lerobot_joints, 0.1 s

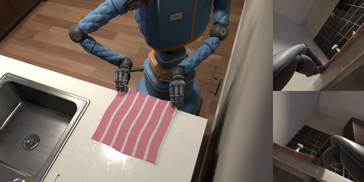R joints -17 69 -43 121 -88 -100 129, 358 -436 925, 90 -39 -19, 15 -14 98, 0, tips 16 38 125, 24 51 125, 6 50 125, -13 48 121. L joints 52 -16 -93 55 -77 -60 117, 536 -260 925, 87 -42 -27, -20 21 -96, 0, tips 16 -39 125, 24 -51 125, 6 -50 126, -13 -47 121. Torso joints 343. Camera 990 -549 1817, -55 15 -82, 38 92 -8
{"right_j1.pos": -16.7, "right_j2.pos": 68.8, "right_j3.pos": -43.1, "right_j4.pos": 120.8, "right_j5.pos": -88.2, "right_j6.pos": -99.9, "right_j7.pos": 128.6, "right_grip.pos": 0, "right_thumb_x.pos": 16.3, "right_thumb_y.pos": 37.5, "right_thumb_z.pos": 125.1, "right_index_x.pos": 23.8, "right_index_y.pos": 50.7, "right_index_z.pos": 125.0, "right_middle_x.pos": 5.6, "right_middle_y.pos": 50.0, "right_middle_z.pos": 124.8, "right_ring_x.pos": -12.6, "right_ring_y.pos": 47.9, "right_ring_z.pos": 121.2, "left_j1.pos": 51.6, "left_j2.pos": -16.3, "left_j3.pos": -92.9, "left_j4.pos": 55.1, "left_j5.pos": -77.1, "left_j6.pos": -59.6, "left_j7.pos": 117.0, "left_grip.pos": 0, "left_thumb_x.pos": 15.8, "left_thumb_y.pos": -38.8, "left_thumb_z.pos": 124.8, "left_index_x.pos": 23.8, "left_index_y.pos": -50.6, "left_index_z.pos": 125.0, "left_middle_x.pos": 5.6, "left_middle_y.pos": -50.3, "left_middle_z.pos": 126.1, "left_ring_x.pos": -12.6, "left_ring_y.pos": -47.3, "left_ring_z.pos": 121.4, "t1.pos": 342.9}

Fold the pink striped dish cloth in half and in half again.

{"right_j1.pos": -18.2, "right_j2.pos": 76.8, "right_j3.pos": -40.7, "right_j4.pos": 127.8, "right_j5.pos": -78.2, "right_j6.pos": -97.7, "right_j7.pos": 130.9, "right_grip.pos": 0, "right_thumb_x.pos": 18.1, "right_thumb_y.pos": 54.3, "right_thumb_z.pos": 119.9, "right_index_x.pos": 22.8, "right_index_y.pos": 41.9, "right_index_z.pos": 121.9, "right_middle_x.pos": 5.6, "right_middle_y.pos": 46.4, "right_middle_z.pos": 123.2, "right_ring_x.pos": -12.7, "right_ring_y.pos": 48.2, "right_ring_z.pos": 120.9, "left_j1.pos": 52.2, "left_j2.pos": -15.8, "left_j3.pos": -89.0, "left_j4.pos": 60.0, "left_j5.pos": -70.9, "left_j6.pos": -57.1, "left_j7.pos": 106.9, "left_grip.pos": 0, "left_thumb_x.pos": 17.8, "left_thumb_y.pos": -55.1, "left_thumb_z.pos": 119.4, "left_index_x.pos": 22.8, "left_index_y.pos": -41.9, "left_index_z.pos": 121.6, "left_middle_x.pos": 5.6, "left_middle_y.pos": -44.3, "left_middle_z.pos": 122.4, "left_ring_x.pos": -12.6, "left_ring_y.pos": -47.7, "left_ring_z.pos": 121.3, "t1.pos": 343.0}
